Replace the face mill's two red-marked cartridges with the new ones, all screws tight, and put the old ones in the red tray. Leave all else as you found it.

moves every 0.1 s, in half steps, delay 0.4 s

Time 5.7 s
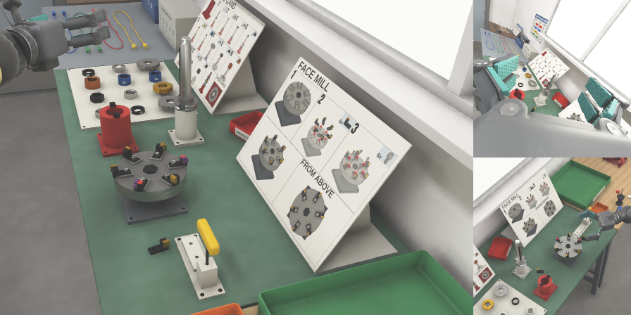C532 R430578477529507595594480473112e408550304

hold
R507506493494510503500e480476503
R517514479487524508460e447434512
R528520468480538513460e421404526
R537526460476550516460e411396539
R542534456473556520468e407396556
R546536453473560526500
R547536451476564530500
R551536448478568531500e418418603
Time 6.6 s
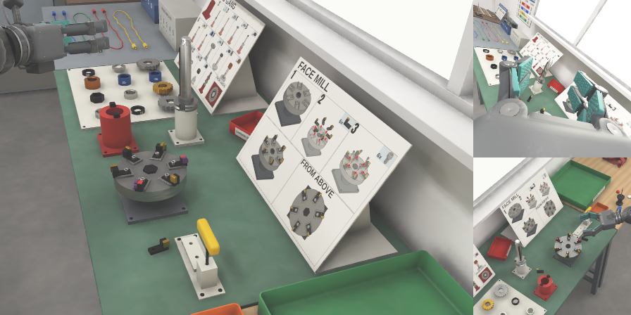C532 R436583470551522583586483452062e394534308

R557538445481572535500e498476573
R562544442484574541500e567526545
R570552437490576546500e574532550
R570552437497580547500e556520563
R568548440503582546500
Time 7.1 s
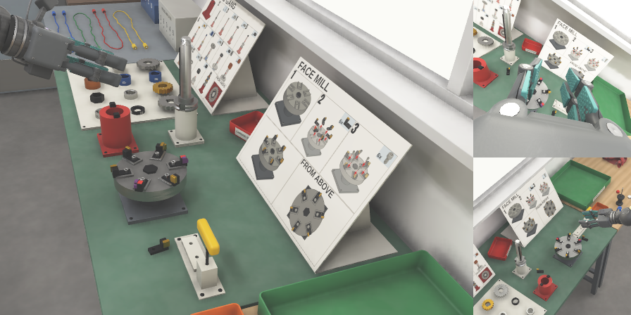C532 R449593457576553537549490413047e377514329

R572552437509582545500
R577556430515582544500
R577556428520582542500
R575556429526582537500
R573558429531580532500
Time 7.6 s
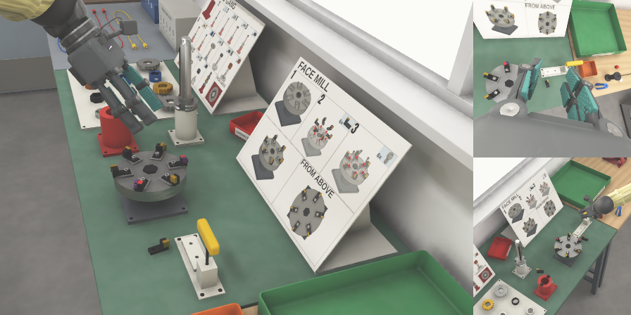C532 R469607439552584487480497402047e394522341

R567558432532572524500
R556552439529562518500
R538542458522546511500
R525534474515530506500
R510520488507514503500
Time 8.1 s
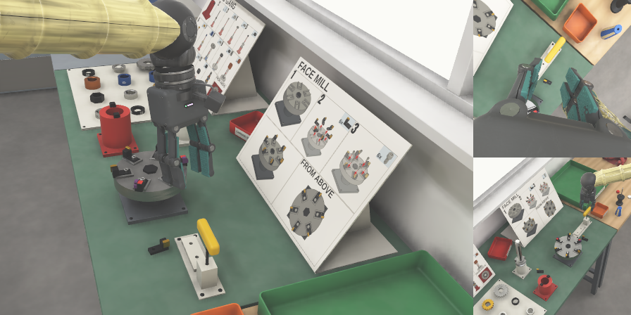C532 R489623419508599489418500442047e411538335

hold
hold
hold
hold
hold
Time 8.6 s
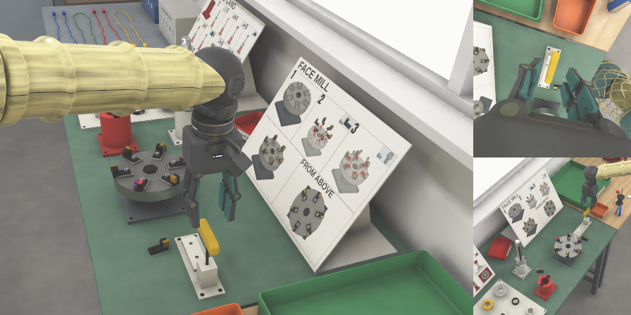C532 R495631413500600500406499465047e415545328

R498514502
R497532505502498500500
R499542504
R500544502
R498544502
R498540502500500498500
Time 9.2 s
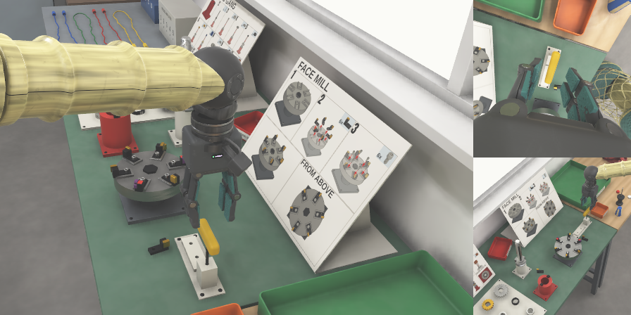C532 R495633413500600500407500464047e416546328

R498530500
R498520500
R500510500
R500504500500500500460
R498502500500500500460
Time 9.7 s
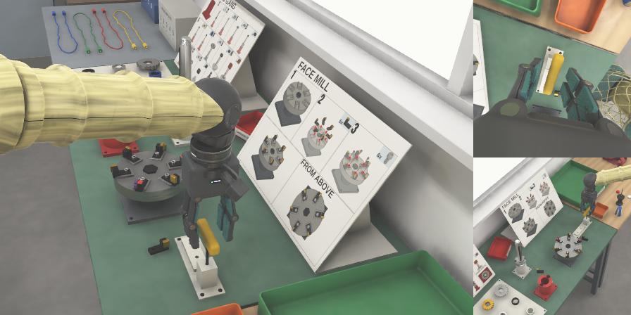C532 R495645413500600500407501464047e418549329

R498500500500500500460
R500498502500500500479
hold
hold
hold
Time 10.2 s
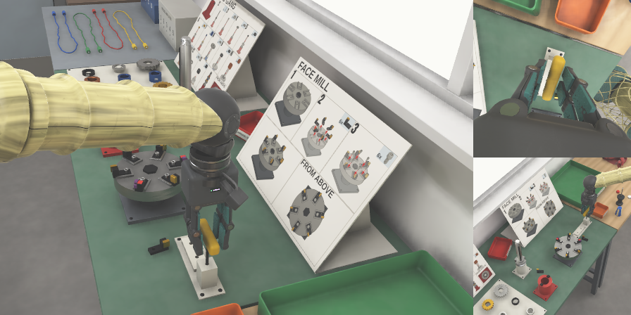C532 R495647413501600500407501464017e419550329

hold
R498500500
hold
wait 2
R500490500
R500480500
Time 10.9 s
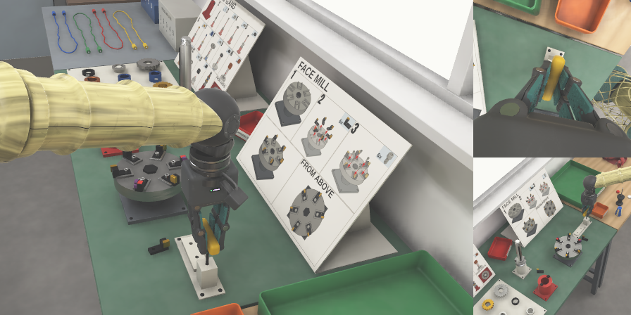C532 R495647414501600501407501464017e419550329

R498466500
R498456502
R498448502
R497446505
R486446518
R471448539
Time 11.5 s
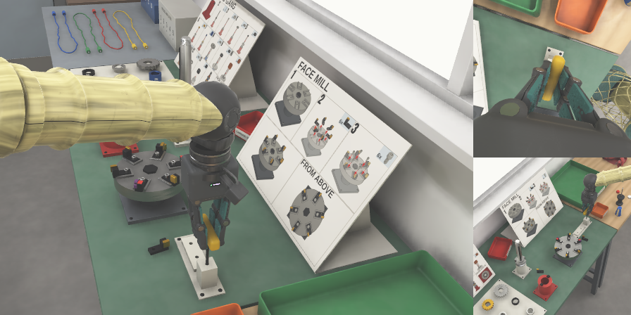C532 R495642413501600501407501464017e417548328

R451450564
R435452584
R431454593
R429460593
R427470593
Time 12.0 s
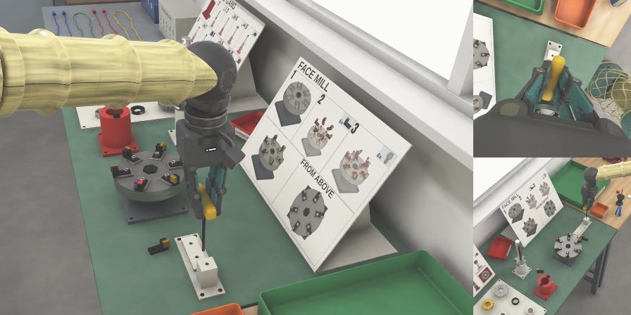C532 R491627419501600501407501464017e413541332

R427476595
R432486589
R440498577
R459516552
R478526531
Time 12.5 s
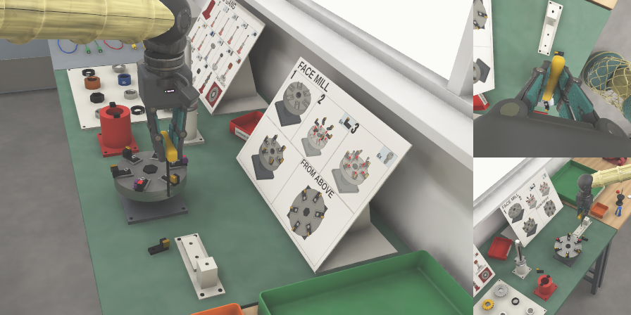C532 R469616447501600500407501464017e407532348

R492518513
hold
hold
hold
R500512500
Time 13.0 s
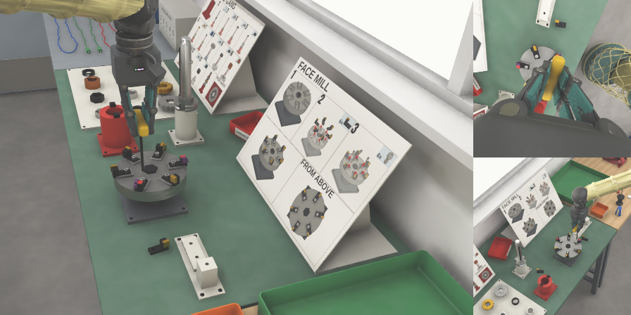C532 R459619460500600500407500464017e406530357

R500522500498500500500
R500520500
R500514500
R500510498
R500510498
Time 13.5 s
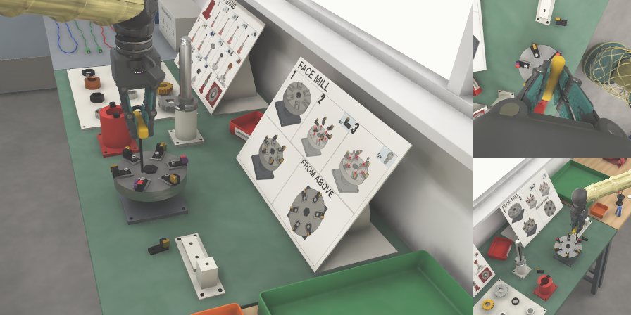C532 R459622460500600500407500464017e406530358

R500506500
hold
hold
R500504502500454500500
R500502502500408500500
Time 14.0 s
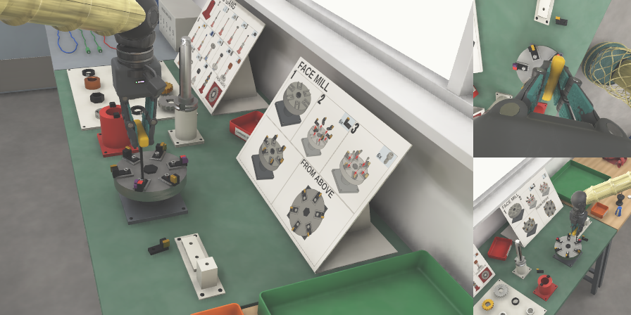C532 R459624460500600500407500464017e407531358

R500502502500392502500
R500502500500390502500
R498502500502390500500
R498502500502390502500
R500502500500388502500
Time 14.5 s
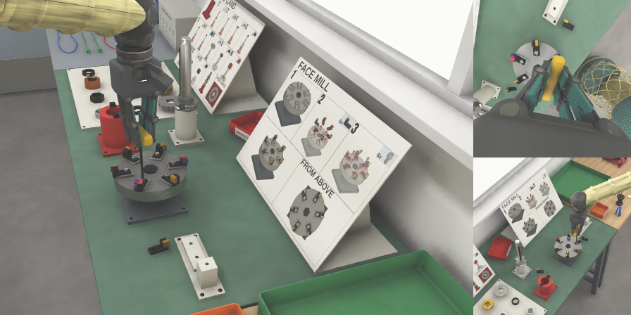C532 R459624461500600499439499421017e413538354

R498504502500388502500
R498504500500390502500
R498504500500390502500
R498504500500392502500
R498504500500394502500
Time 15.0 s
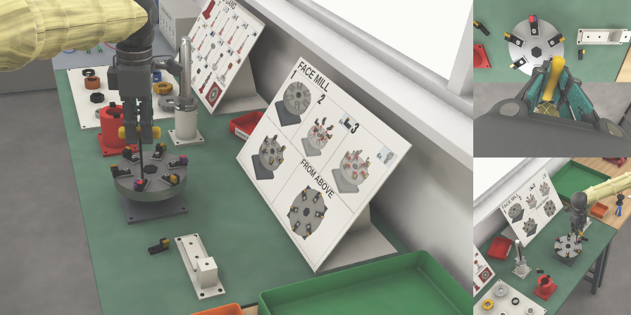C532 R459624461501600499539499408017e423550348

R498504500500394502500
R500504500501394504500
R500504500501394504500
R500504498500394502500
R498504500500396502500
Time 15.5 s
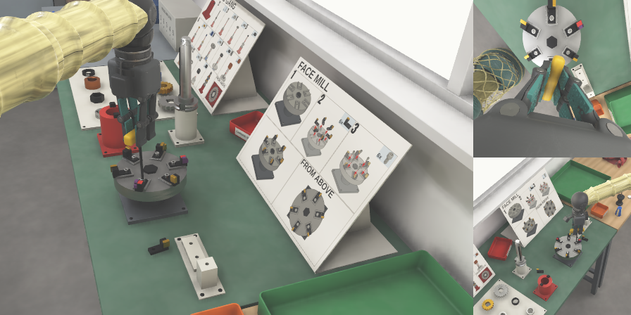C532 R459624460502600500597498475017e429560344

R500504500498396502500
R500504500498394502500e518540497
R500504500500396502500
R500504500500396502500
R500504500498394500500
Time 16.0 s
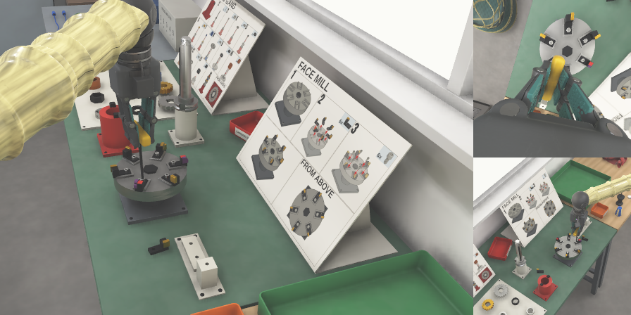C532 R459624460501600500573499568017e433569343

R500504500498394500500
R502504500498394502500
R502504500500412502500
R500504500500454500500
hold
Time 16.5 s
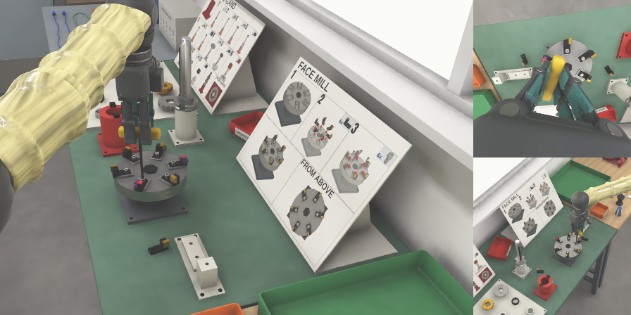C532 R459624460501600500473500596017e437577343

hold
R500498500500506500500
R500492500500516500500
R500488500500530500500
R500488500500544498500
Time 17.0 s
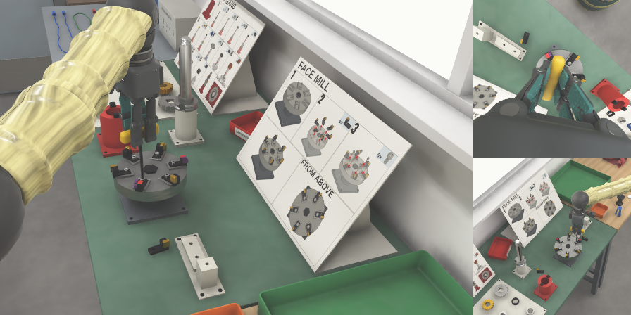C532 R459624460500600500438500578017e438580343

R498494500500568500500e496488503
R498500502500588500500
R498500502500598500500
R496498501500600500500
R496498501500602500500
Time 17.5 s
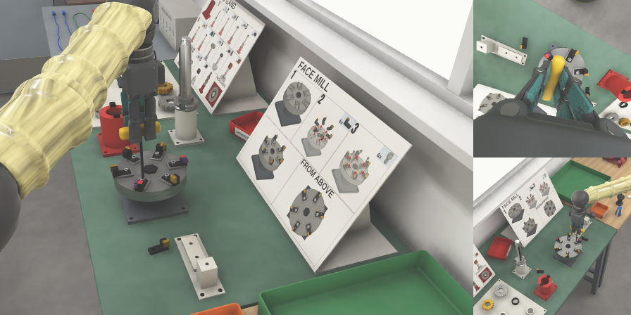C532 R459622460501600500463500593017e437577342

R498500502500604500500
R500500502500604500500
R500498502502606500500
R500498500502606498500
R498498500500604500500
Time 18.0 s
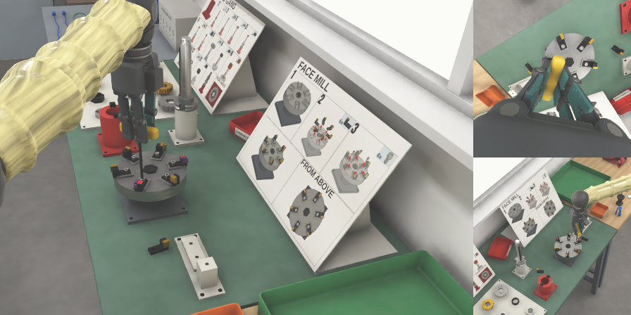C532 R459622460500600500554500584017e434569343

R498498502500604500500e485472506
R498500502500606500500
R500500500500606500500
R500498500500604498500
R500498502500604498500
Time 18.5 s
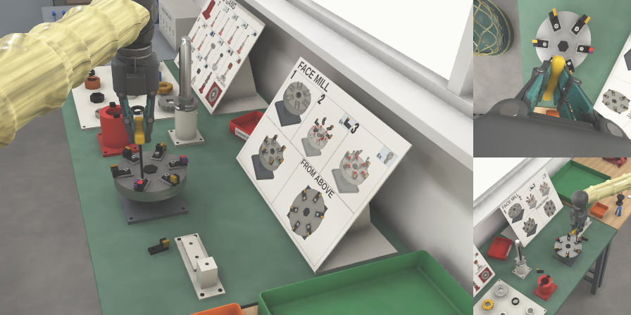C532 R459622460500600500600500499017e429560344

R500498502500606500500
R500498500500606500500
R500498500500608498500
R500498500500610498500
R502498500500610500500
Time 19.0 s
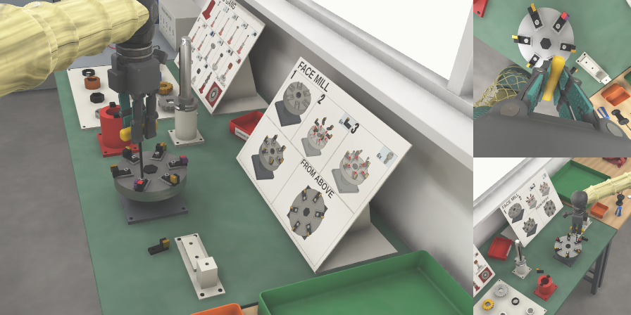C532 R459623461500600500543500410017e423550347

R502500500502610500500
R500500500502610498500
R498498498500610498500
R498498498500610500500
R500498500500602500500
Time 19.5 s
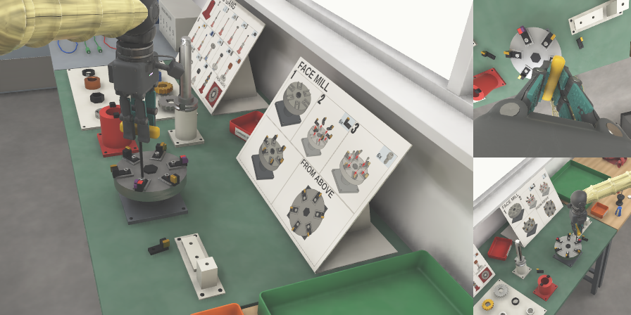C532 R459622461500600500452500412017e414538353

R500500500500564500500
R500500500
hold
hold
R498500500498500500500
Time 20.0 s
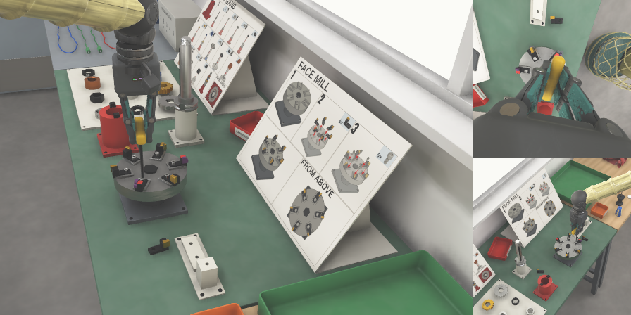C532 R459622460500600500400500491017e403527361

hold
hold
hold
R498502500
R498506500
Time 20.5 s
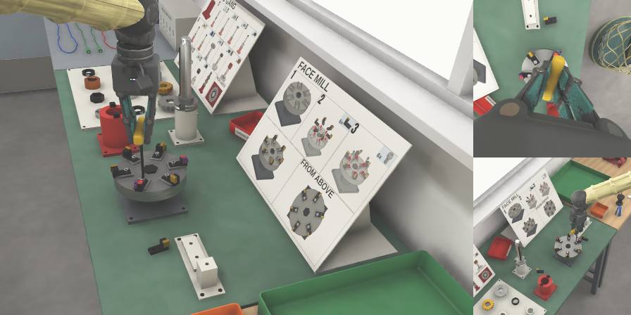C532 R459623460500600500400500495017e403527361

R500510500
hold
hold
R500504500500456500500
R498502502500410500500
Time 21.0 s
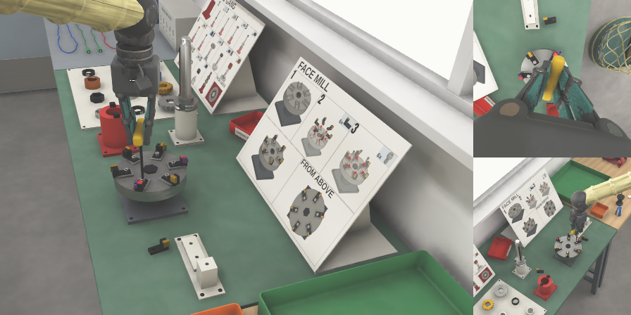C532 R459624460500600500400500495017e403528361

R500502502500392502500
R500502500500390502500
R498502500500392502500
R498502500502392502500
R500502500500392502500
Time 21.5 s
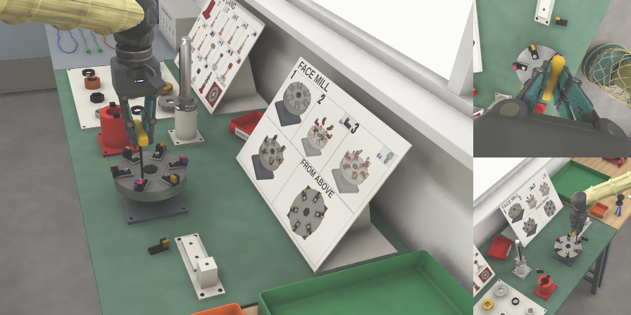C532 R459624460500600499417500444017e410534356

R498502502500392502500
R498502502500392502500
R498502500500392502500
R498502500501390504500
R498502500501390504500
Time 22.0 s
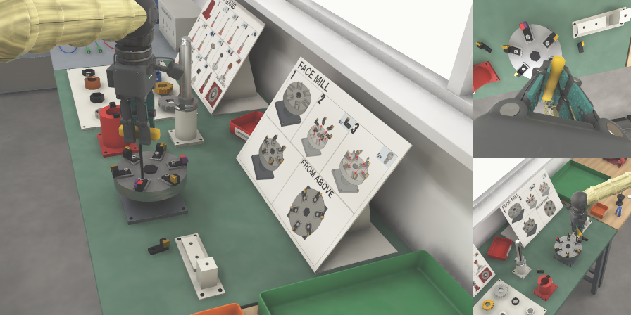C532 R459624460501600499504499400017e420546349

R498502500501392504500
R498502498500392502500
R498502498500394502500
R498502500501396504500
R500502500499396504500
